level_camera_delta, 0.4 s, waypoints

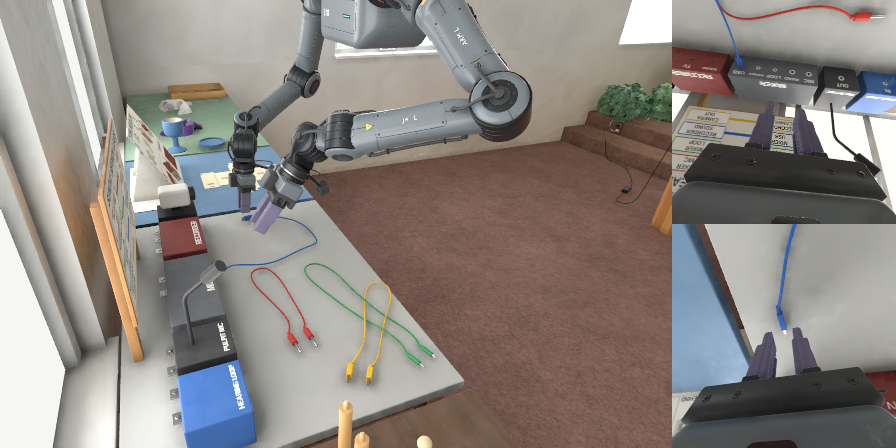R -286 647 1260, -8 100 -3, 42 0 -91, 26. L -156 461 823, -55 82 -17, 29 0 -96, 29. Base. Camera 699, 1 49 87, 100 -2 0

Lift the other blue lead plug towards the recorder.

R495535498500493500500 L500501500500500500500 B500500500
